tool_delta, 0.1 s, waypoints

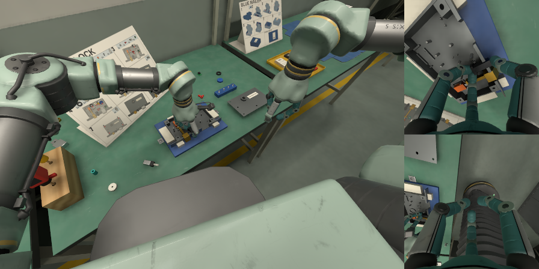R 224 372 333, 0 100 0, 29 0 -96, 20, tips 0 -12 147, 18 11 147, -18 10 146. L -54 503 386, 4 100 7, 53 4 -85, 26, tips 0 46 146, 5 -4 146, -9 -3 147. Base. Camera 541, 0 82 57, 100 0 0

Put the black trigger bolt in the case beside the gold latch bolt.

R500500500501500500499t500501501i501500500m500500500 L499501505500500498486t500491498i498505498m502505498 B500500500
